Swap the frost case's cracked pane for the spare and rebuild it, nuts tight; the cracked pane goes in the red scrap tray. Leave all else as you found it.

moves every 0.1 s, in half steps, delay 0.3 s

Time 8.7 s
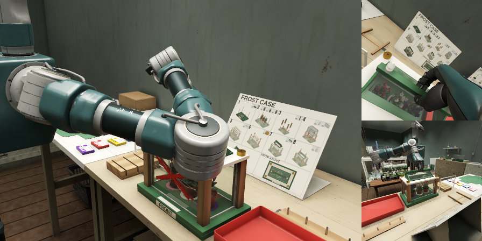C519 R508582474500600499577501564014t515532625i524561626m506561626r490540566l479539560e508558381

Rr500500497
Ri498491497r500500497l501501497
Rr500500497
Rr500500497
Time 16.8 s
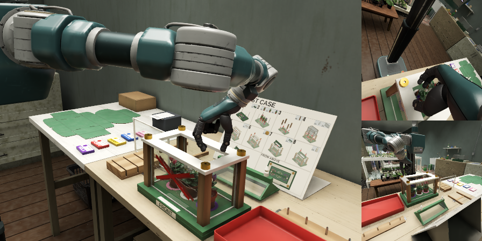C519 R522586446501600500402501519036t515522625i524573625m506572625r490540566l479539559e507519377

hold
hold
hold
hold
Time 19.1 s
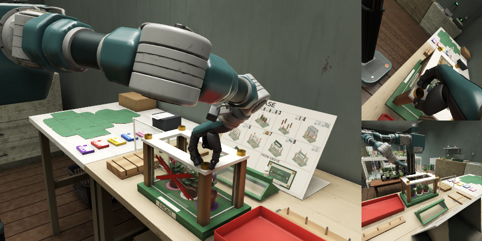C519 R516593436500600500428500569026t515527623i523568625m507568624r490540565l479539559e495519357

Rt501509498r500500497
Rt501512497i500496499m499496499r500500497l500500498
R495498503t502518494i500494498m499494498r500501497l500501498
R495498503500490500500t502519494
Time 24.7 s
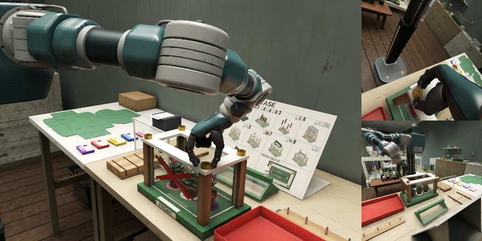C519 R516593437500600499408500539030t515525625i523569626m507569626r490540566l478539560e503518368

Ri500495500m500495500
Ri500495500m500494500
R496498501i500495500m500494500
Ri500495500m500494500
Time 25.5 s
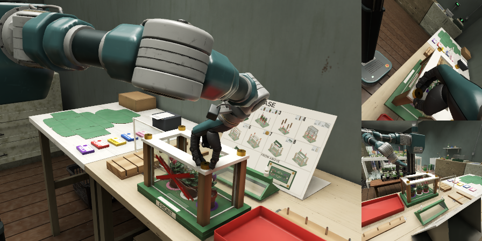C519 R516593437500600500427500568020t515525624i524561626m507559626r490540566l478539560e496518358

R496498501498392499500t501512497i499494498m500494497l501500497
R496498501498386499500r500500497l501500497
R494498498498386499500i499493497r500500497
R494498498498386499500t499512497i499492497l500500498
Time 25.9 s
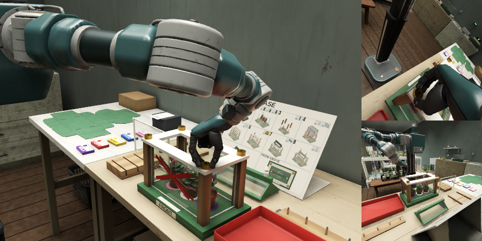C519 R516593437500600500406500535017t515527624i524561625m506558625r490540564l479540558e500518364

R496498499498386499500t499512497i499493498r500500497l500500498e523492556
R498498499498386499500
R497498501498386499500m500495498r500501497l500501498
R497498501500386500500
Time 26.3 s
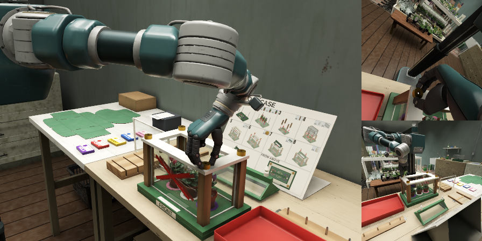C519 R515593436500600500412500452017t516527624i524561625m506558625r490540561l479539555e509518379

R497498501500386500500e502488507
R497498501501386498500t499510498r499501498l500501498
R497498501501386498500
R499498502501386498500
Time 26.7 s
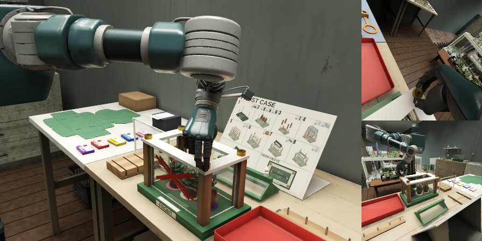C519 R516593436499600500479500402018t516528624i524561626m506559625r490541558l479540553e511517387

R499498502501386498500r500502499e478488446
R497500503501386498500
R497500503500386500500
R497500503500386500500
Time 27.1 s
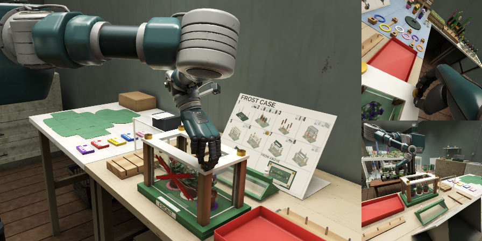C519 R516593435499600500560500420018t515527624i524561626m506559625r490542556l478541551e510514382

R497500503500386500500
R495500503500388500500
R496500501501398498500
R496500501501408498500
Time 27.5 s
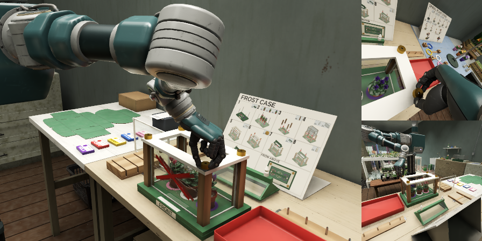C519 R517593436499600500600501493018t514527624i524561626m506559625r490543556l478541551e500514363

R496502501500418500500t500509498i499494498m500495498
R496500501502448501500t500504499i500497499m500498499
R496500499502484501500t500499500i500501500m500501500
R496500499501526503500i500501500m500501500
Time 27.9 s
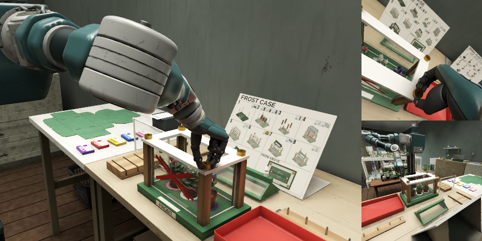C519 R517593436500600499578501563018t515527624i524561626m506559625r490543556l478541551e483518345

R496498501502562501500t500498500i499502500m500502500
R497498501502582501500t500497500i500502500m500502500
R497498501502596501500t500495500i500505500m500504499
R497498503500608500500i500507500m500509499r500499502l501498503
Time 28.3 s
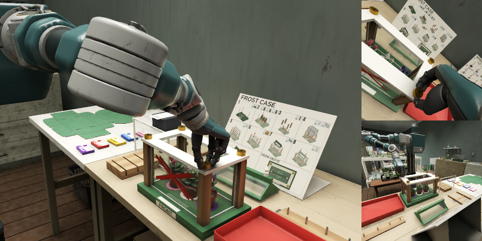C519 R516593436499600499577501563021t514526624i524563626m507561626r490543556l478541551e481518343

R497498503501614498500t500499500i500505500r500498506l500498505
R497498503500616500500t501501500m500504500r500498504l500499504
R496498501499614502500r500498506l500500502
R496498501497614501500r500499505l500501503e537540580
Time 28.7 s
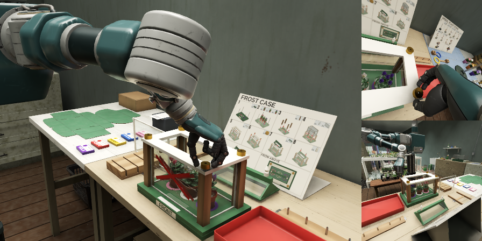C519 R516593436499600501600501494032t514522624i524569626m507568625r490543557l479540552e495516356

R494500500497616501500t500501500e528526566
R492502499501614503500e525480565
R497496503502614501500r500500501l500500501e520454553
R497496503500616500500r500500501
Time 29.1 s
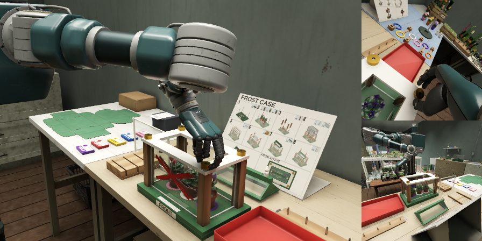C519 R516593436500600500561500421032t515523624i524570626m507570625r490540564l478540557e508519377

R496498501501616503500e504498508
R496500499501614503500l501500501
R498496499502614501500
R496498499502614501500l501499501
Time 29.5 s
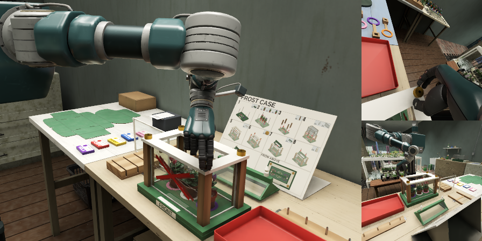C519 R516593436500600500479500402031t515524624i524570626m507570625r490540566l478540558e512515388

R496498501503612499500
R496500501501612498500
R496500499500614500500
R496500499502614501500t500502500i500498500m500497500
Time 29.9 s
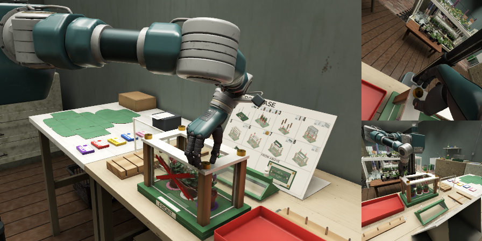C519 R516593436500600500412500452031t515524624i524570626m507570625r490540566l479540559e510517382

R498500499503614499500t500504499i500496499m500498499
R496500499503606499500t500502500i500496500m500498500
R496500501503564499500t500504500i500494500m500496500
R496500501501522498500
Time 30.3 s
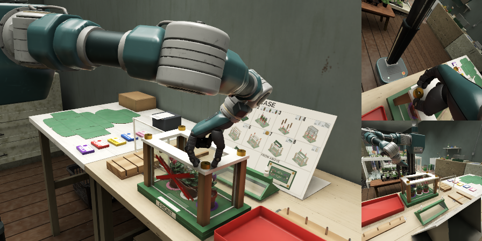C519 R516593436500600499406500535029t515525624i524569626m507569625r490540566l479539559e503518368

R499500504t500504500i500494499m500496500
Rt500499500i500494500m500495500
Ri500499500
Rt500501500i499499500m499500500
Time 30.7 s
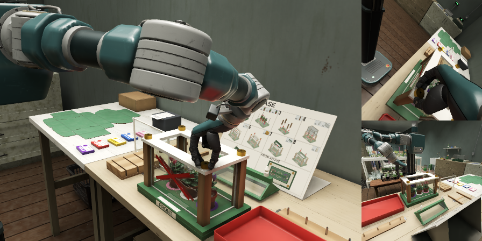C519 R516593436500600499428500569022t515527624i524563626m507565625r490540566l479539559e496518357

R498500499500492500500t500508499i499497499m499499499r500500499
R498500499500452500500t501512497i499495498m500497498r500500497l500500498
R497500501500408500500e547500566
R497500503500388500500t500508498r500500497l501500497
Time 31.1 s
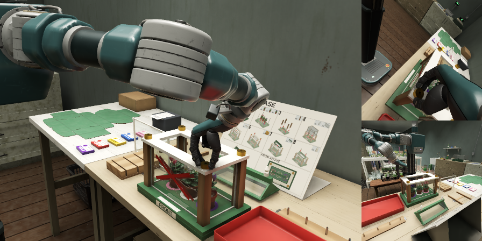C519 R516593436500600500427500568021t515526625i524562626m506563625r490540566l479539559e496518357

R496498501498386499500t499509498i499494499m500496499r500500497
R496498501498386499500t498510498i498493498r500500497l501501498
R496498501498384499500t498511497i498493498m500495498r500500497l500500498e529494565
R497498501498384499500r500500497l500500498
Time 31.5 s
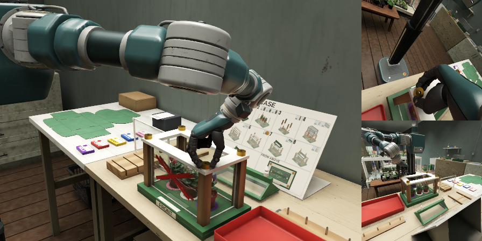C519 R516593436500600501400500509018t517529624i524562626m507563625r490540563l479539557e504518369

R497498501498386499500l500500498
R497498501498386499500r500501497l500501498
R496498501498384499500e506484519
R495498503499384497500
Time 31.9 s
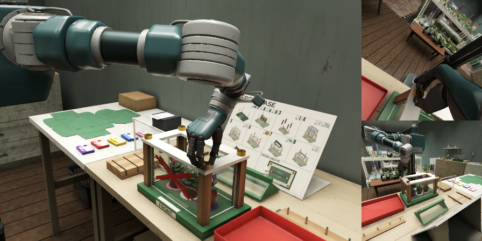C519 R516593436500600501429500430018t516529624i524561626m506563625r490540560l479539554e510518383

R497498501501386498500t498511497r499501499l500501499
R497498501500386500500
R497498501498384499500
R497496501499384497500r500501499l500501499e476486439
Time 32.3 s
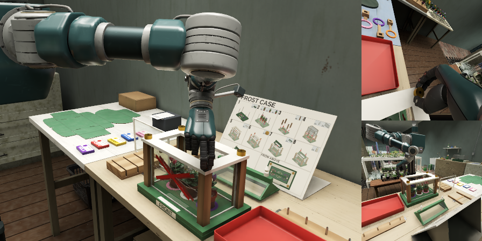C519 R516593436500600500507500400018t516530624i524562626m506563625r490541557l479540552e511515387

R496498501501386498500
R496498501500386500500
R496498499498386499500
R496498499498390499500
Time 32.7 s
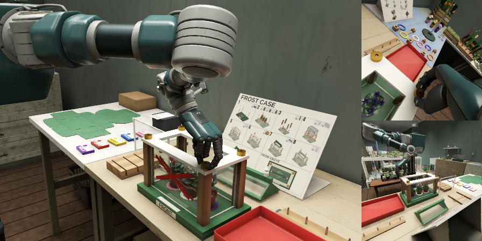C519 R516593436499600500580501441018t515529624i524561626m506563625r490542556l478542551e508513378

R496498499500396500500
R498498499501404498500
R499500497501412498500e434508440
R499500497500422500500t499508498i499495499m500496499r500501500
